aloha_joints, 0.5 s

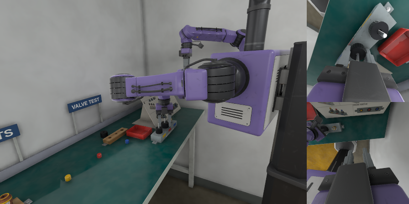R joints 138 43 66 101 -17 -116 67, 460 -181 347, 0 0 -100, 39 -92 0, 31. L joints 86 32 80 108 -68 -95 -121, 434 64 53, 0 0 -100, 72 70 0, 44. Torso joints 713. Base. Camera -122 651 419, 71 -65 -27, -68 -73 -5
[1.505, 0.565, 1.393, 1.884, -1.192, -1.659, -2.107, 0.47, 2.406, 0.754, 1.148, 1.754, -0.292, -2.030, 1.176, 0.33, 0.713, 0.000, 0.000, 0.000]

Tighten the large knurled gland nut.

[1.431, 0.574, 1.475, 1.889, -1.202, -1.740, -2.836, 0.35, 2.410, 0.752, 1.148, 1.750, -0.285, -2.036, 1.177, 0.33, 0.711, 0.000, 0.000, 0.000]
